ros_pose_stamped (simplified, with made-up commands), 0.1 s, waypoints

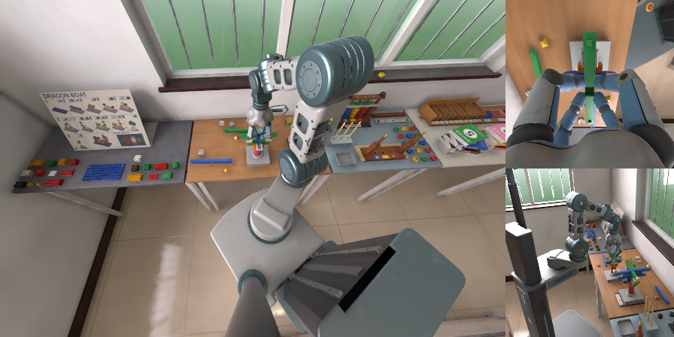R 386 -200 933, 1 1 -100, -21 98 1, 21, tips 0 -20 155, 20 0 156, 0 20 156, -20 0 156. Base. Head -36 61. Camera -8 124 1529, 39 -29 -88, -59 -80 0
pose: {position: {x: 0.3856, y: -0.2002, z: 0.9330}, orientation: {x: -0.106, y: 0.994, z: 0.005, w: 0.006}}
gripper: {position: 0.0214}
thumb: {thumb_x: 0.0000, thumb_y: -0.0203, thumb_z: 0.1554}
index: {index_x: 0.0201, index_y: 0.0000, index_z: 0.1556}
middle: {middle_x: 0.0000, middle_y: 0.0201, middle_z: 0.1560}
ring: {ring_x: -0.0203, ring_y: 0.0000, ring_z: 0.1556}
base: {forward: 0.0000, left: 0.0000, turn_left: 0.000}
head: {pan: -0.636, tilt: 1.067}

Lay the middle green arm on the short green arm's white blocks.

pose: {position: {x: 0.3853, y: -0.2006, z: 0.9155}, orientation: {x: -0.106, y: 0.994, z: 0.002, w: 0.003}}
gripper: {position: 0.0061}
thumb: {thumb_x: 0.0000, thumb_y: -0.0030, thumb_z: 0.1457}
index: {index_x: -0.0069, index_y: 0.0000, index_z: 0.1395}
middle: {middle_x: 0.0000, middle_y: -0.0083, middle_z: 0.1381}
ring: {ring_x: 0.0070, ring_y: 0.0000, ring_z: 0.1395}
base: {forward: 0.0000, left: 0.0000, turn_left: -0.001}
head: {pan: -0.628, tilt: 1.066}
